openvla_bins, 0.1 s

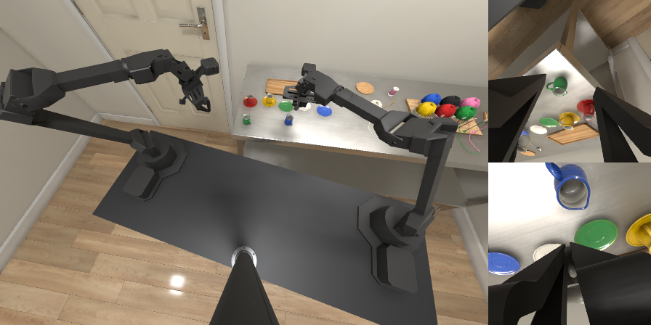R 240 -259 737, 9 6 99, -97 -20 10, 4. L -144 -218 623, 30 27 91, -45 -81 39, 42. Camera 665, 0 -43 -90

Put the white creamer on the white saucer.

141 118 133 128 123 119 0 128 128 128 128 128 128 162
